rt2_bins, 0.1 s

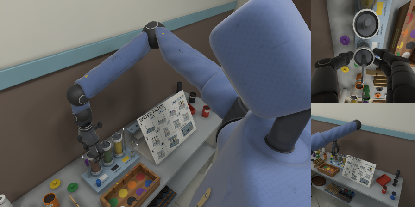R 707 -201 1019, 0 0 -100, -96 27 0, 51, tips 0 -37 176, 15 36 178, -15 37 178. Base. Camera 148 288 1822, 33 -74 -58, -91 -42 2

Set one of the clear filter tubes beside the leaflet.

0 128 128 128 128 128 128 197 128 128 128 128 128 128 128 128 128 128 128 128
